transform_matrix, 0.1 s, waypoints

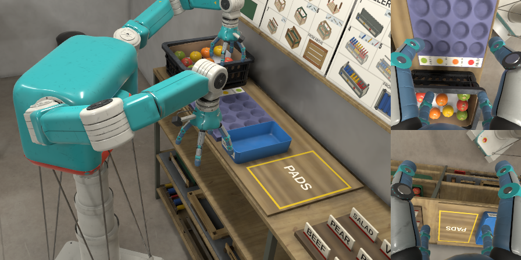R 450 -177 285, 0 0 -100, 0 100 0, 126, tips 0 -73 123, 72 0 123, 0 72 123, -72 0 123. L 391 443 261, 0 0 -100, -8 -100 0, 111, tips 0 63 124, 61 0 124, 0 -61 124, -61 0 124. Base. Camera 642 -1131 1011, -18 80 -57, 97 25 4
right matrix: -1.000 0.000 -0.003 0.450 0.000 1.000 0.001 -0.177 0.003 0.001 -1.000 0.285; gripper: 0.126; thumb: 0.000 -0.073 0.123; index: 0.072 0.000 0.123; middle: 0.000 0.072 0.123; ring: -0.072 0.000 0.123
left matrix: 0.997 -0.079 0.002 0.391 -0.079 -0.997 -0.003 0.443 0.002 0.002 -1.000 0.261; gripper: 0.111; thumb: 0.000 0.063 0.124; index: 0.061 0.000 0.124; middle: 0.000 -0.061 0.124; ring: -0.061 0.000 0.124
base: 0.000 0.000 0.000

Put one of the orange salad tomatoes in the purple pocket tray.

right matrix: -1.000 0.000 -0.002 0.449 0.000 1.000 0.001 -0.178 0.002 0.001 -1.000 0.285
left matrix: 0.996 -0.091 0.004 0.363 -0.091 -0.996 0.005 0.514 0.004 -0.006 -1.000 0.267; gripper: 0.114; thumb: 0.000 0.064 0.123; index: 0.064 0.000 0.123; middle: 0.000 -0.064 0.123; ring: -0.064 0.000 0.123
base: 0.001 0.000 0.001
